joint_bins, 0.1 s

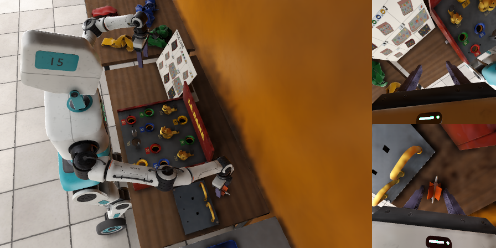R joints 80 25 -106 35 -87 67 -113, 644 -361 21, 10 -14 -99, 81 59 0, 62. L joints 107 69 -80 104 -77 114 8, 400 371 328, 0 0 -100, -50 -87 0, 80. Torso joints 358. Base. Camera 228 -768 1400, 21 52 -83, 95 -30 6

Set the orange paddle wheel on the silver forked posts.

128 128 128 127 128 128 128 124 128 128 128 128 128 128 128 159 128 128 128 128
